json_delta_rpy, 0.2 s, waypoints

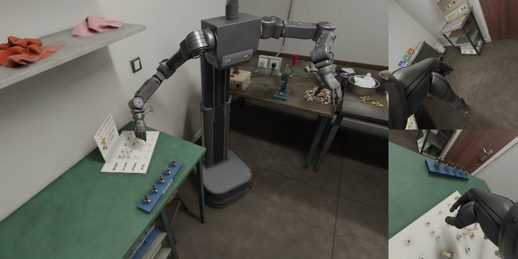R 90 -578 86, 0 -2 -100, 97 -24 1, 5, tips 13 27 104, 13 52 105, 5 37 63, -8 34 56, -18 33 50. L 523 221 316, 0 0 -100, -100 0 0, 81, tips 13 10 103, 18 -89 104, 3 -90 105, -11 -90 102, -24 -88 86. Base. Camera 1047 -675 880, -71 30 -64, 44 90 -6

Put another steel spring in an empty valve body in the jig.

{"right": {"position": {"x": -32.8, "y": 3.1, "z": -28.2}, "rotation": {"roll": 1.0, "pitch": 0.1, "yaw": -6.5}, "thumb": {"thumb_x": 0.0, "thumb_y": -0.5, "thumb_z": 0.1}, "index": {"index_x": -0.1, "index_y": 0.7, "index_z": 0.4}, "middle": {"middle_x": 0.1, "middle_y": -0.1, "middle_z": 0.3}, "ring": {"ring_x": 0.0, "ring_y": 0.1, "ring_z": 0.4}, "little": {"little_x": 0.2, "little_y": -0.7, "little_z": -0.4}}, "left": {"position": {"x": -0.2, "y": 0.0, "z": -0.2}}, "base": {"forward": 0.0, "left": 0.1, "turn_left": 0.0}}
